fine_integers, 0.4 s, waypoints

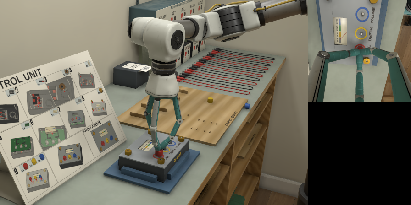R 429 245 88, 0 0 -100, -89 45 0, 0, tips 0 -6 199, 5 3 200, -5 3 200. Base. Camera 45 1179 616, 37 -85 -37, -91 -41 5
42861,24519,8810,-16517,26692,-12,0,0,-579,19932,467,276,20012,-489,269,20007,0,0,0

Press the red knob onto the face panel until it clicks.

42765,24569,7821,-16517,26691,-11,0,0,-133,19768,-277,-173,19744,257,-96,19747,2,3,0
